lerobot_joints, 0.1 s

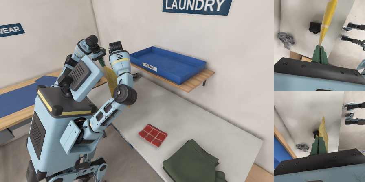R joints 165 26 -86 78 -60 107 150, 487 -126 398, 18 12 -98, -98 0 -18, 2. L joints 155 25 -71 79 110 -115 -25, 490 125 391, 17 -10 -98, -99 -1 -17, 2. Torso joints 319. Base. Camera -13 -811 860, 55 59 -59, 71 -71 -6
{"right_j1.pos": 165.1, "right_j2.pos": 26.3, "right_j3.pos": -85.8, "right_j4.pos": 78.4, "right_j5.pos": -60.3, "right_j6.pos": 106.9, "right_j7.pos": 150.0, "right_grip.pos": 2, "left_j1.pos": 155.3, "left_j2.pos": 24.5, "left_j3.pos": -71.2, "left_j4.pos": 78.9, "left_j5.pos": 110.3, "left_j6.pos": -115.4, "left_j7.pos": -25.2, "left_grip.pos": 2, "t1.pos": 319.2, "forward.pos": 0.0, "left.pos": 0.0, "turn_left.pos": 0.0}

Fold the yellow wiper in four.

{"right_j1.pos": 165.0, "right_j2.pos": 26.1, "right_j3.pos": -85.9, "right_j4.pos": 78.2, "right_j5.pos": -60.3, "right_j6.pos": 106.9, "right_j7.pos": 149.9, "right_grip.pos": 1, "left_j1.pos": 155.2, "left_j2.pos": 24.6, "left_j3.pos": -71.2, "left_j4.pos": 78.8, "left_j5.pos": 110.2, "left_j6.pos": -115.3, "left_j7.pos": -25.4, "left_grip.pos": 1, "t1.pos": 319.2, "forward.pos": -23.4, "left.pos": -29.4, "turn_left.pos": -2.4}
